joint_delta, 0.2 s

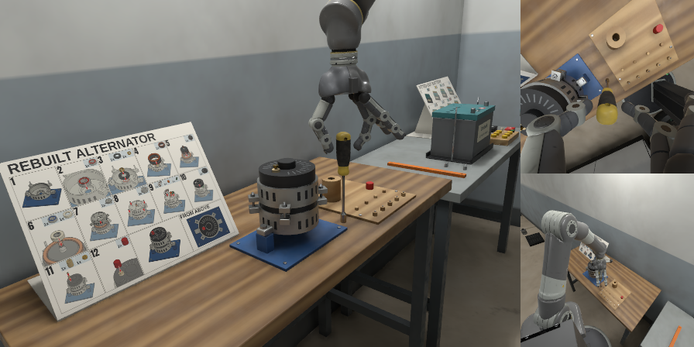R joints 41 26 -6 118 -7 42 132, 389 -336 198, 0 0 -100, -98 22 0, 49, tips 0 -37 176, 30 124 157, 0 35 178, -30 125 157. Torso joints 858. Base. Camera 900 428 433, -34 -88 -31, -92 38 -7

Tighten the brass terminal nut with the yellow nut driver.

R500500500500500500500484t500512500i500499501m500489500r500500501 B500500500
